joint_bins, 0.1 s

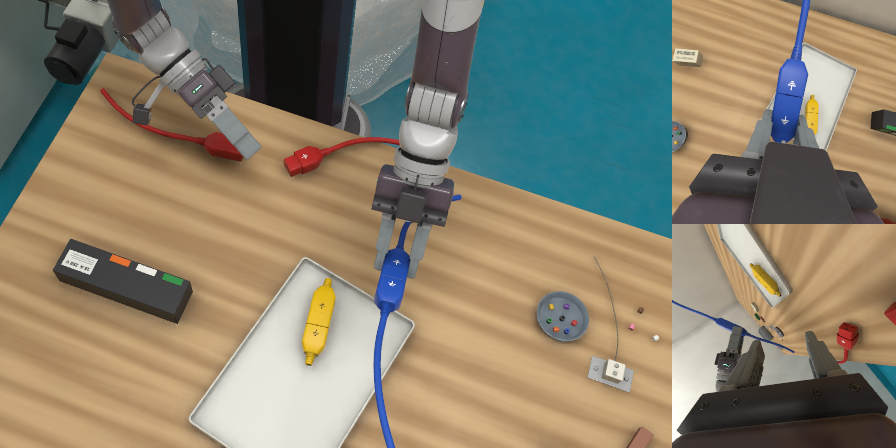R joints -12 48 41 103 -44 -69 -78, 410 32 141, 44 75 -49, -55 -21 -81, 59. L joints 14 43 23 99 -25 -27 8, 568 270 178, 65 -4 -76, -7 -100 -2, 33. Torso joints 845. Camera 1017 211 1163, -44 -3 -90, -17 98 5

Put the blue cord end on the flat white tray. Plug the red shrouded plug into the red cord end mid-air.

124 124 126 133 137 139 134 159 126 137 125 115 148 145 111 63 128
